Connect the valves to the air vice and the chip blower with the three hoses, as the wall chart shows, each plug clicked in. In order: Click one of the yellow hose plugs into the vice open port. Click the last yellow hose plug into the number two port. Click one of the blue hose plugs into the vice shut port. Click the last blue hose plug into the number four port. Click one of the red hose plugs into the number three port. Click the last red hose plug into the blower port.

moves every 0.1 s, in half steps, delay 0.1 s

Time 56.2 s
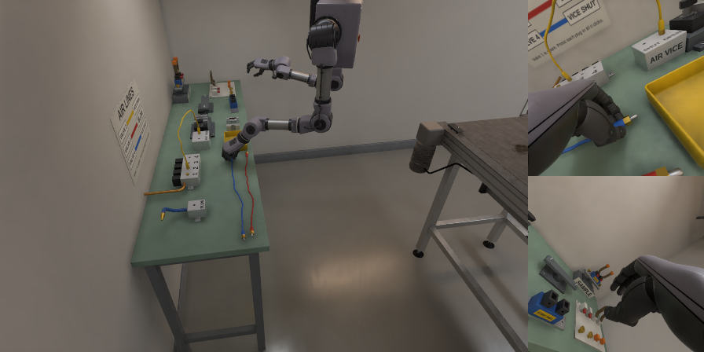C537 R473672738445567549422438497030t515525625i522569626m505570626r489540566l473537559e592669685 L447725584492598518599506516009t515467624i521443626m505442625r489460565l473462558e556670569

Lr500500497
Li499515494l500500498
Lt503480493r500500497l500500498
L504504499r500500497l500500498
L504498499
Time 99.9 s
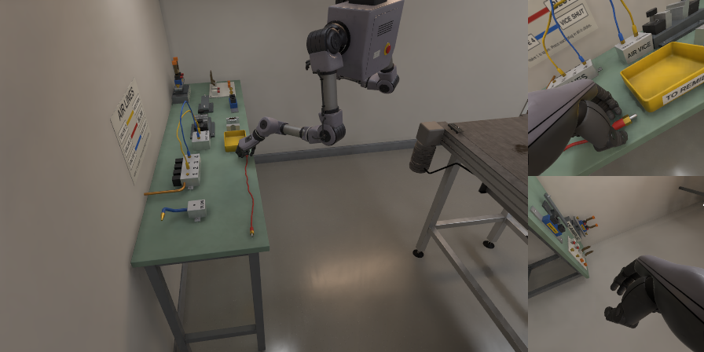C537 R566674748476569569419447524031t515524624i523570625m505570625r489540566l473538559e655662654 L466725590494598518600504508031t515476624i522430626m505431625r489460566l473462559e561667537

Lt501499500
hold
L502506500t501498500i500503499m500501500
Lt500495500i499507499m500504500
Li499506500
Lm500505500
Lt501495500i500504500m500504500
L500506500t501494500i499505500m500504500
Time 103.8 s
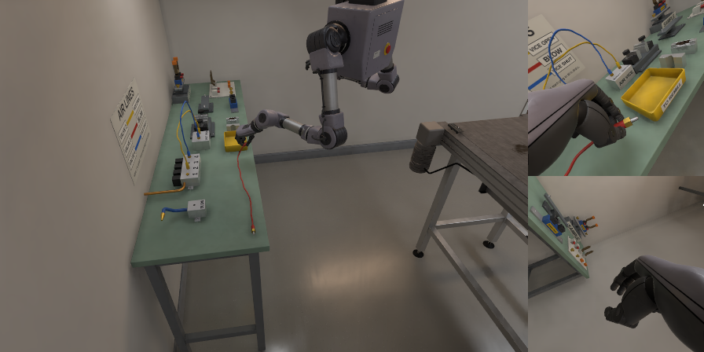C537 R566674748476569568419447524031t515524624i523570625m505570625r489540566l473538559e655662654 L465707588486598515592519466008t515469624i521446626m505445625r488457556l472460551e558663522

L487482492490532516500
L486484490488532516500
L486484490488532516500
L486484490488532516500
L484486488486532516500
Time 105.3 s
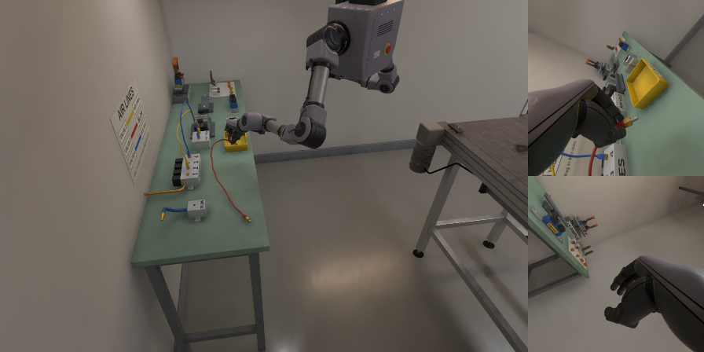C537 R566674748476569568419447524031t515524624i523570625m505570625r489540566l473538559e655662654 L451697578450587507520519404008t515469624i521446626m505445625r488457556l472460551e530642492

L471494480487526522500
L467496479487526524500
L460498477488524528500
L456498476490520530500
L452500473494514531500t503485496i499512495
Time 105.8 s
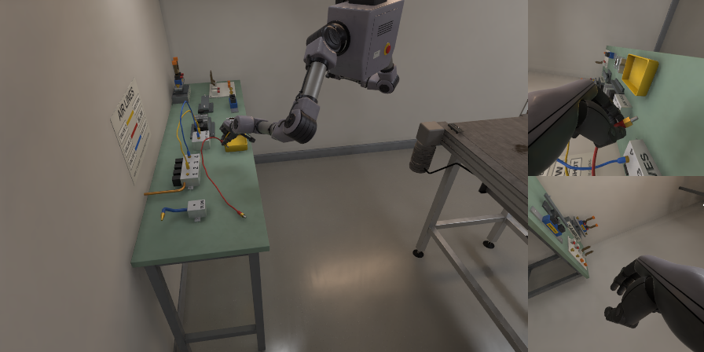C537 R566674748475569568419447524031t515524624i523570625m505570625r489540566l473538559e655662654 L442695573434575510493508401008t515469624i521446626m505445625r488457556l472460551e522633488

L445502472497508535500
L441506472500504538500
L438510475504500538500t502482494i499512495
L434512477505496538500t502480494i499513495m500505497
L435514483505494538500t502478493i499514494m500506497
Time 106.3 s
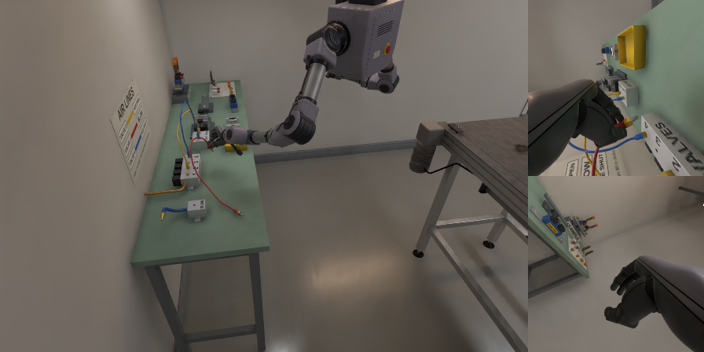C537 R566674748476569568419447524031t515524624i523570625m505570625r489540566l473538559e655662654 L426695566415551514484502401009t515470625i521447626m505446625r488457556l472460551e522637491

L436518489505490536500t502477492
L438520493507488531500
L441518498506490525500m500507496
L448516502502492516500
L454512503501494508500
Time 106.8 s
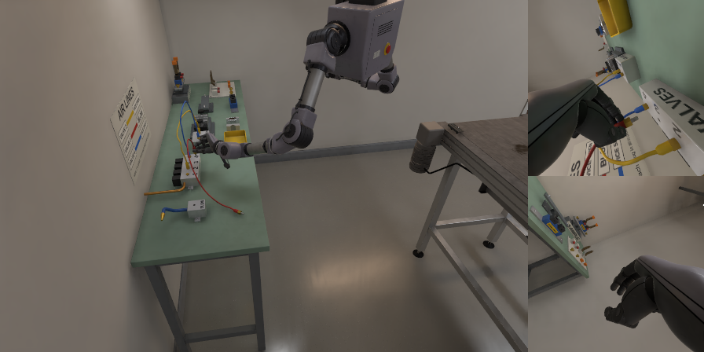C537 R566674748476569569419447524031t515524624i523570625m505570625r489540566l473538559e655662654 L411697562404525510490503401008t515469625i521447626m505446625r488457556l472460551e522651507

L464508503501498504500
L476506503t502484495i499512495m500504498
L488504502
hold
Lm500504498
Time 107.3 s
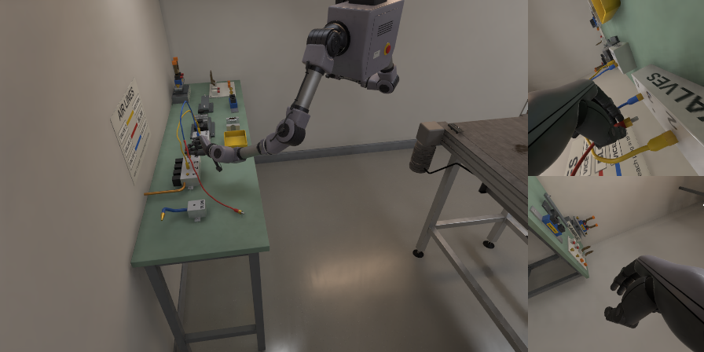C537 R566674748476569569419447524031t515524624i523570625m505570625r489540566l473538559e655662654 L401700563402519508493503400008t515470625i521447626m505446625r488457556l472460551e516655517

hold
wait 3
L498498498
hold
hold
hold
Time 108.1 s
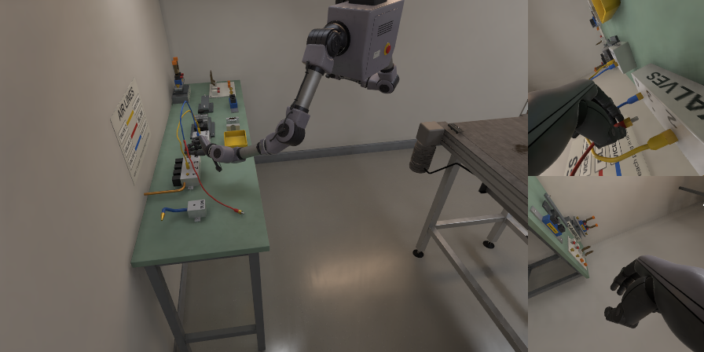C537 R566674748476569568419447524031t515524624i523570625m505570625r489540566l473538559e655662654 L401699562402519508493503400008t515470625i521447626m505446625r488457556l472460551e516655517

L500506500
L500514500502500500500
L500522502
L502528502
L500526500502500500500
L500522500
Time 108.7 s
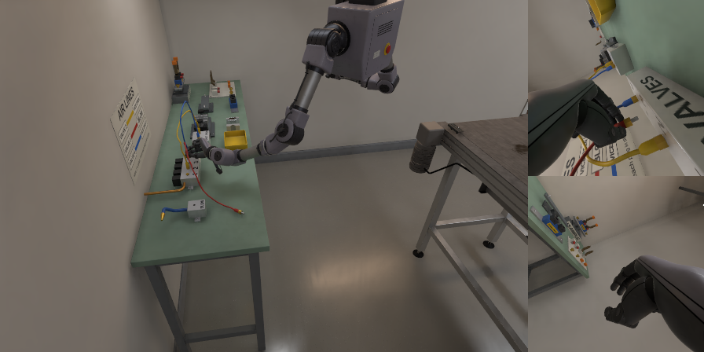C537 R566674748476569569419447524031t515524624i523570625m505570625r489540566l473538559e655662654 L401704563402519508493504400008t515470625i521447626m505446625r488457556l472460551e516656520

L500514500t502483495i499513495
L500512500t502482494
L500510498
L500508498t502482495i499514494
L500506500500500498500
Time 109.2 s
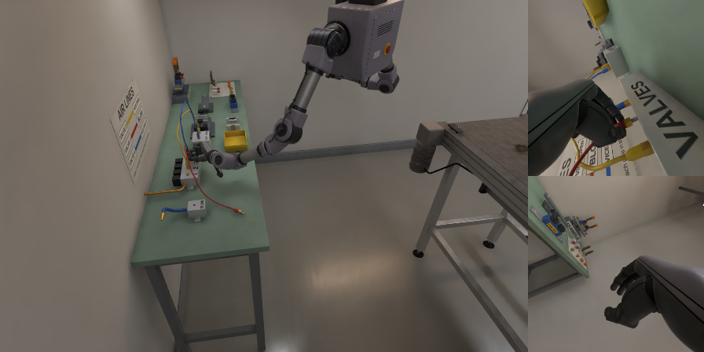C537 R566674748476569569419447524031t515524624i523570625m505570625r489540566l473538559e655662654 L401708562402519508493505400008t515469624i521447626m505445625r488457556l472460551e515657524

L500506500t502485496i499513495
Lt503483495
Lt503481494i499514494m500505498
Lt503478493i499515493m500506497
hold
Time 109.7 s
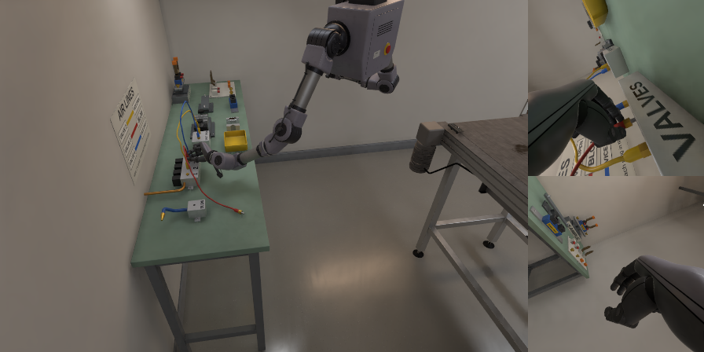C537 R566674748476569569419447524031t515524624i523570625m505570625r489540566l473538559e655662654 L401708563402520508493505400008t514470625i521447626m505446625r488457556l472460551e514657525

Lt504478492
L502508498
L502510498
L504512497
L506514497498498498500
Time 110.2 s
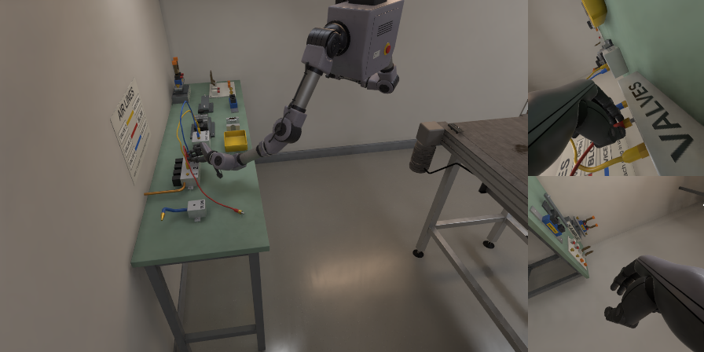C537 R566674748476569569419447524031t515524624i523570625m505570625r489540566l473538559e655662654 L401709563402520508493505400008t514469624i521447626m505445625r488457556l472460551e514658526

hold
hold
L501508496500500498500
hold
hold
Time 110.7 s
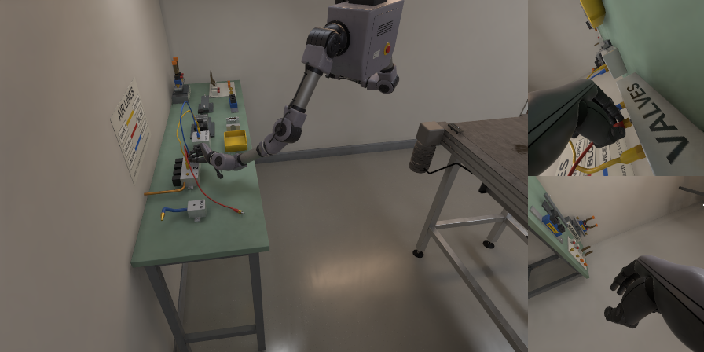C537 R566674748476569569419447524031t515524624i523570625m505570625r489540566l473538559e655662654 L401710563402520508493505400008t514469624i521447626m505445625r488457556l472460551e514658526

hold
L503508495t506474491i498518492m500509496
L503508493t507462482i498525487m500515492r500501501
L505512491t508458478i498527485m500517490
L507518491499498496500t508457478i498529485m500518490
L508522489r500499500
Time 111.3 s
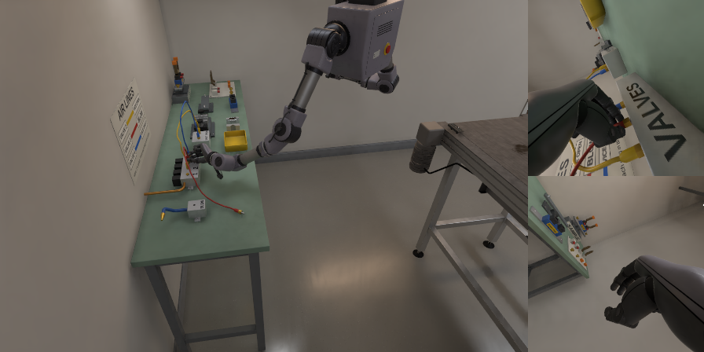C537 R566674748476569569419447524031t515524624i523570625m505570625r489540566l473538559e655662654 L401710562402520508493505400007t514468624i521447626m505446625r488458556l472460551e514658526

L510526488497498494500r500499499
L510526486t507457477i498526487m500520488
L510526486
L506522487
L504520487
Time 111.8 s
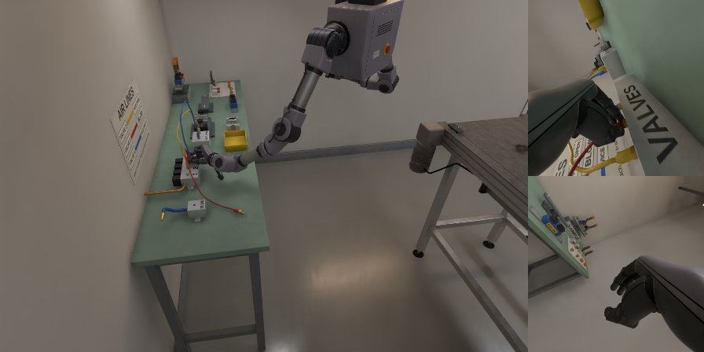C537 R566674749475569569419447524031t515524624i523570625m505570625r489540566l473538559e655662654 L401711562403521508493505400006t512467624i521446626m505445625r488457556l472460551e514658527

L503512490498498498500
L499506494
L496498499498498500500
L494494499
L494494499500500502500
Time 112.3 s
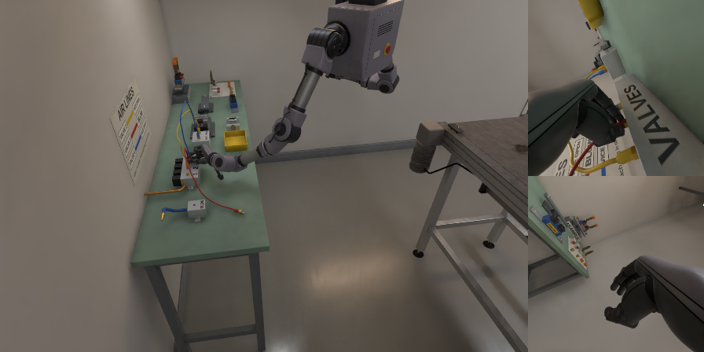C537 R566674748476569569419447524031t515524624i523570625m505570625r489540566l473538559e655662654 L401711562402521508493505400006t513467624i521447626m505445625r488457555l472460551e514658527

L494494499
hold
hold
R503502495494500501500 Lt503477491i499514494m500511494
R507502491488502500500 Lt499500500i500501500m500501500
R514502484478502499500 Lt500501500i500499500m500499500
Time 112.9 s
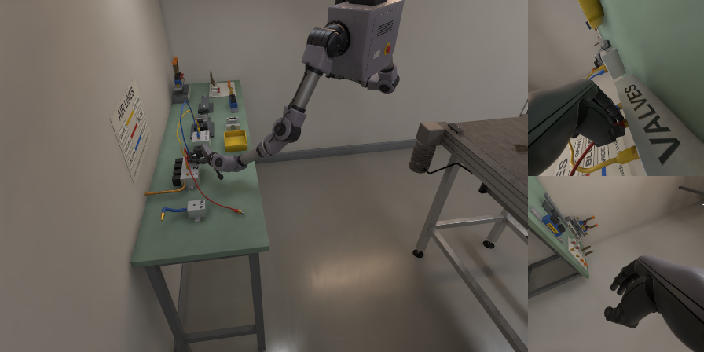C537 R567674748475570567419447525031t515524624i523570625m505570625r489540566l473538559e656662654 L401711562402520508493505400007t514467624i521446626m505445625r488457555l472460551e513658527

R517504477470500500500 L496494499
R522506471464500499500 L504496499i500499500m500499500
R521506467461500498500 L514498498t499500500i500498500m500499500
R519506463461500496500 L530498496t500503499i501493499m500495500
R519506461461498496500 L544496496t501506499i501485498m500492499r500502505l500501504
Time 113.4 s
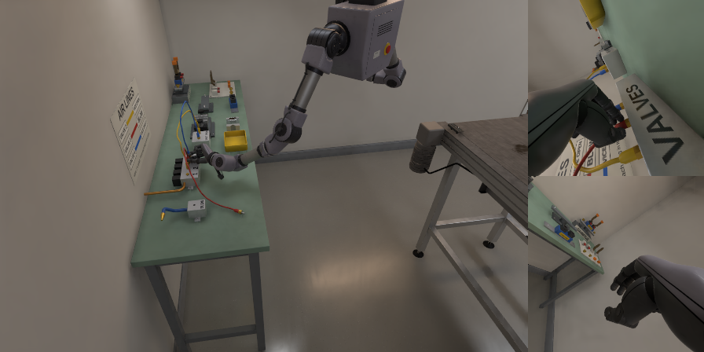C537 R571676741477586546419457539031t515524624i523570625m505570625r489540566l473538559e666655660 L402710562402520508493505400010t514470625i521446627m505443626r488457555l472460551e515658526

R518508459461498494500 L553484502502502498500t501507500i501485499m500490500r500501505
R516510457461498494500 L556472512505504493500i501489499m500492500r500501505l500501504
R512514456461498494500 L547458530510504484500i500496500r500501505l500501504
R509516454461498494500 L537446547515506478500t501499500m500498500r500501505l500501504
R506518455463500493500 L527434563520506473500r500501504l500501503
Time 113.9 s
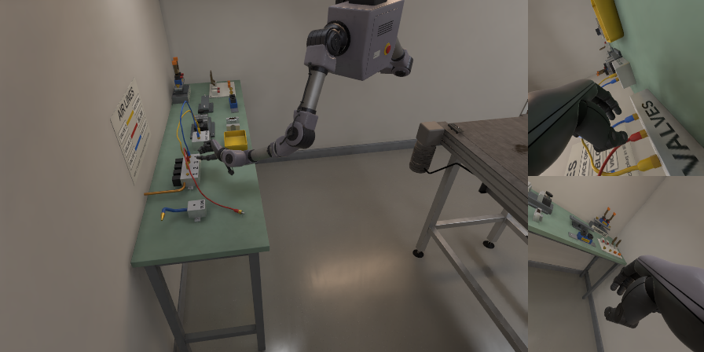C537 R576679728482597514416477550031t515524624i523570625m505570625r489540566l473538559e675645669 L415705565404525510492509401031t514477624i523430625m505432625r488459562l473461556e526656512

R506518457467500495500 L520432568522502471500i500501500l500501502
R503514465473498496500 L518430570524500470500
R503510477482498499500 L521430572524500470500
R501504490 L522434570524498470500
R499502494 L526432569524498470500
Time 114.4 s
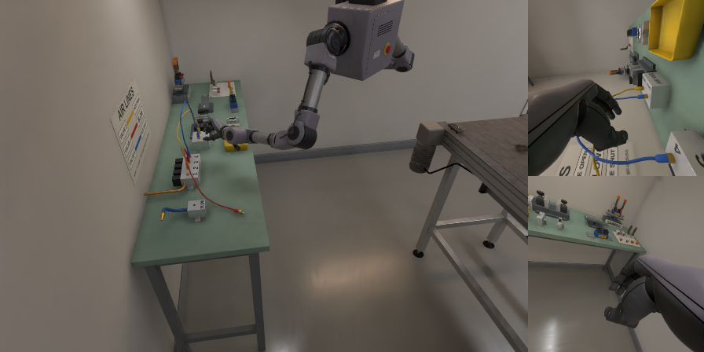C537 R578683718486598488415495553031t515524624i523570625m505570625r489540566l473538559e677641672 L421689583413546519496531405030t515476624i522431625m505431625r489460566l473462560e526653507

L530438566524500470500
L534440564526500470500
L535440558526498470500
L536442551524496472500
L533444544523496474500
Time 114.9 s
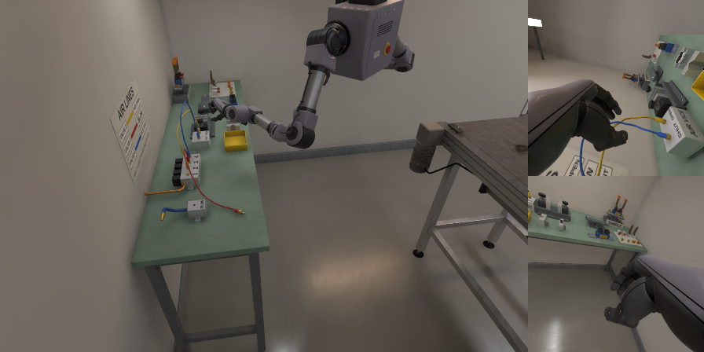C537 R578683717486598486415495553031t515524624i523570625m505570625r489540566l473538559e677641672 L429672601428563530509551415030t515476624i522431625m505431625r489460566l473462560e525655511

L530450536523494476500
L522464523517496481500
L514476512512496488500
L505488505505498493500
L502496502502500498500
